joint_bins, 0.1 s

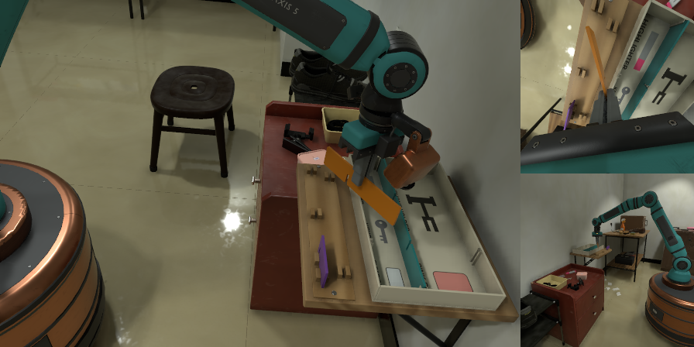R joints 2 28 87 0 65 54, 898 -36 725, -1 0 -100, 84 55 -1, 3. Base. Camera 691 -646 1209, 3 78 -63, 100 3 8

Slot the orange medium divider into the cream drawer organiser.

130 133 120 128 132 104 0 128 128 128
